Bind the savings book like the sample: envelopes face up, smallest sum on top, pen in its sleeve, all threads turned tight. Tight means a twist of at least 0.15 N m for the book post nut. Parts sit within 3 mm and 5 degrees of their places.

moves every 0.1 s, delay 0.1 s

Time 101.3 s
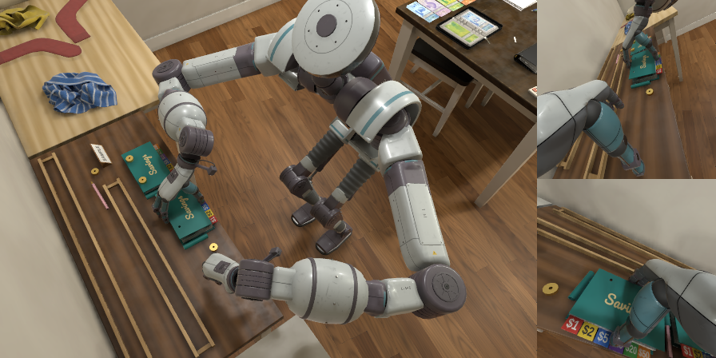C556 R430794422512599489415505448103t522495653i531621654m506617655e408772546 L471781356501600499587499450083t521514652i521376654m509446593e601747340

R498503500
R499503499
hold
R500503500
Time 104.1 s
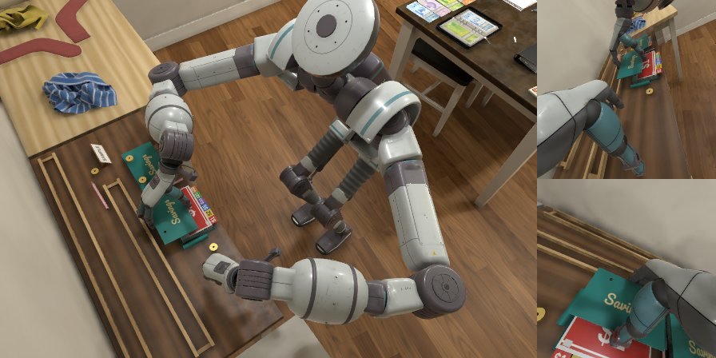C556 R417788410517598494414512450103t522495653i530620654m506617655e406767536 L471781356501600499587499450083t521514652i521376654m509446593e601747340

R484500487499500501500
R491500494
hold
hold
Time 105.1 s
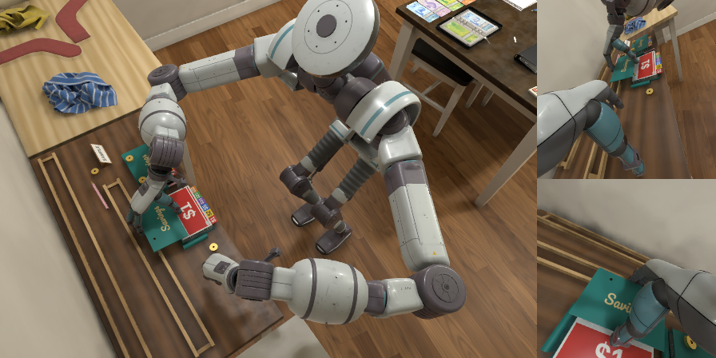C556 R415788409516598493414511450103t522495653i530620654m506617655e406767535 L471781356501600499587499451083t521514652i521376654m509446593e601747340

R527501518e500501511
R529502520
R528503518501500499500
R522507514
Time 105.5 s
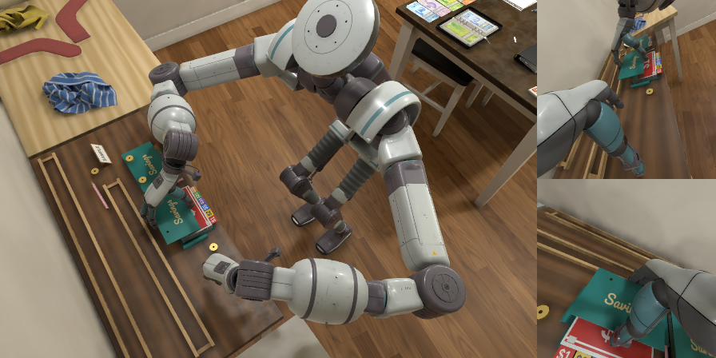C556 R426789416516598492414510450103t522495653i530620654m506617655e407769539 L471781356501600499587499450083t521514652i521376654m509446593e601747340

R514508509t500517502i499487502
R506506505
hold
hold
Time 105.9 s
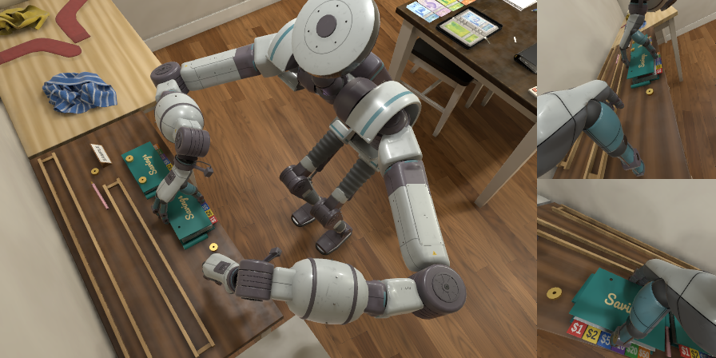C556 R431791420517598493414511450103t521495653i530620654m506617655e407770541 L471781356501600499587499451083t521514652i521376654m509446593e601747340

hold
hold
R499504503499500501500
R498506506498500502500
R498507506
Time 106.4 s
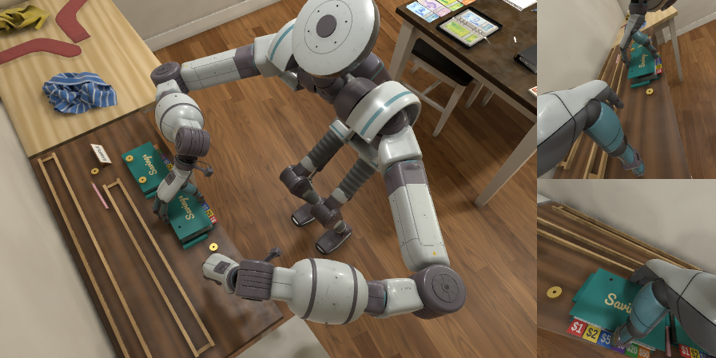C556 R430792420516598492414510450103t521495653i530620654m506617655e407771543 L471781356501600499587499450083t521514652i521376654m509446593e601747340

R498504503
R499504501
R500504500
R500504500
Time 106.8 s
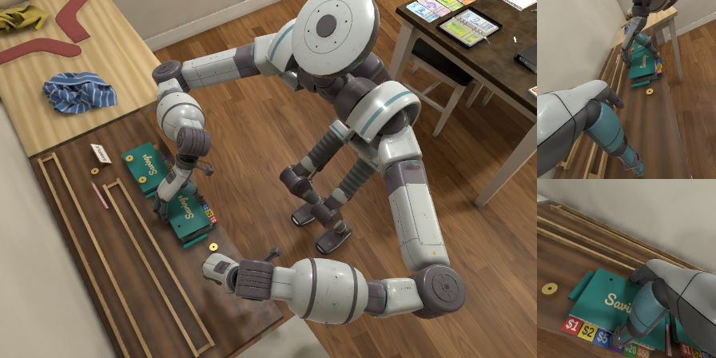C556 R430794422515598491414509449103t521495653i530620654m506617655e408772545 L471781356501600499587499451083t521514652i521376654m509446593e601747340

R500505500
hold
R499504499
R500503498501500500500
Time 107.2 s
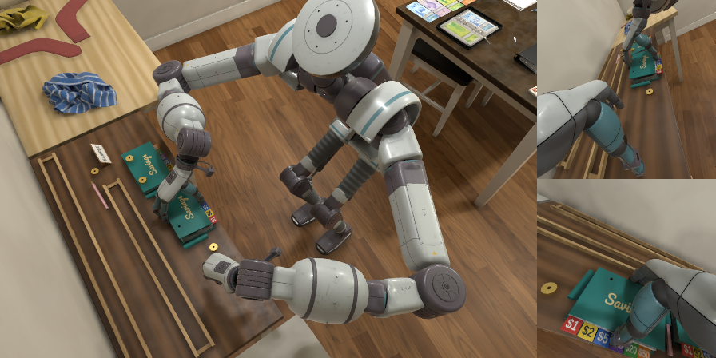C556 R430795422515599491414508449103t521495653i530620654m506617655e408772545 L471780356501600499587499451083t521514652i521376654m509446593e601747340

R502503499
R502503500t502517502e499498500
R501503502
R499503502
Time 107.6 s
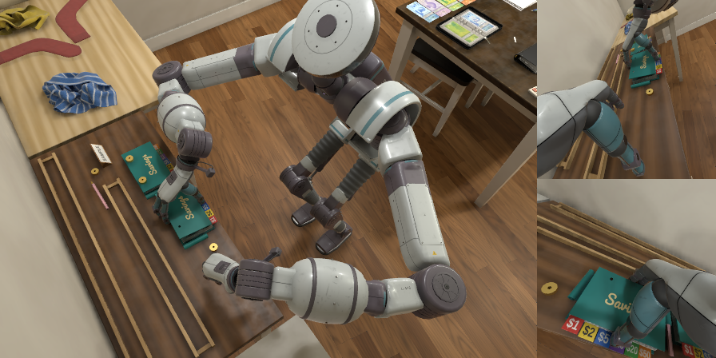C556 R430795421514599491414508450103t521495653i530620654m506617655e408772545 L471781356501600499587499450083t521514652i521376654m509446593e601747340

hold
R498503500
R498503498
R499503499
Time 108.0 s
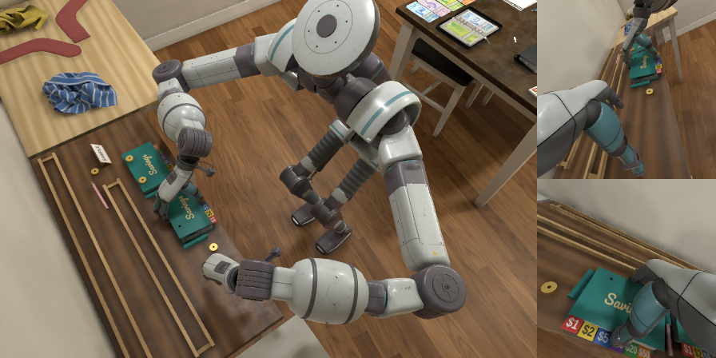C556 R430795422514599491414508449103t522495653i530620654m506617655e408772545 L471780356501600499587499451083t521514652i521376654m509446593e601747340

R501503500
R501504500
R501506500
hold
